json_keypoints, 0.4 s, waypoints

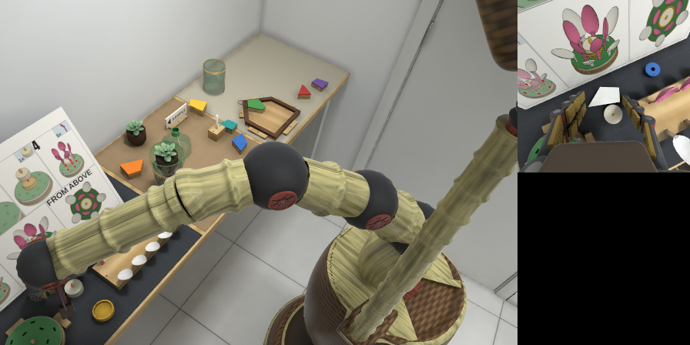R 492 660 33, 40 -4 -92, -11 -99 -1, 77. Camera -65 672 950, 44 -49 -76, -66 -75 10
{"arm": {"points": [444.7, 664.4, 142.9, 497.9, 708.0, 33.2, 486.8, 611.3, 32.6]}}

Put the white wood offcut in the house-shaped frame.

{"arm": {"points": [444.4, 664.3, 143.1, 496.6, 698.9, 33.3, 487.6, 620.4, 32.8]}}
